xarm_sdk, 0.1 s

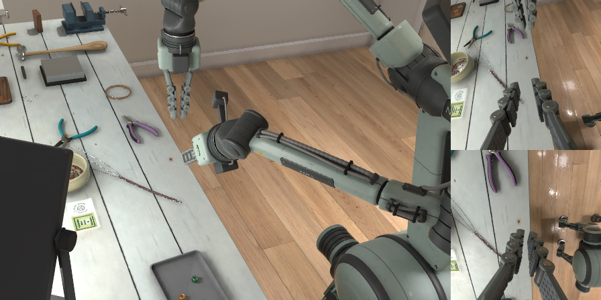R 572 -366 128, -1 0 -100, -97 25 1, 8. L 592 -200 126, 2 -73 -69, -100 -4 1, 22. Camera 921 599 781, -35 -72 -59, -92 39 7
right.set_servo_cartesian([571.6, -365.6, 128.1, 179.5, -0.1, -104.7])
right.set_gripper_position(59)
left.set_servo_cartesian([592.0, -199.8, 126.0, 179.5, -46.6, -87.5])
left.set_gripper_position(162)

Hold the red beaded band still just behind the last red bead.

right.set_servo_cartesian([611.8, -364.8, 104.1, 179.9, 0.1, -120.7])
right.set_gripper_position(66)
left.set_servo_cartesian([620.3, -227.1, 101.0, 180.1, -54.0, -73.9])
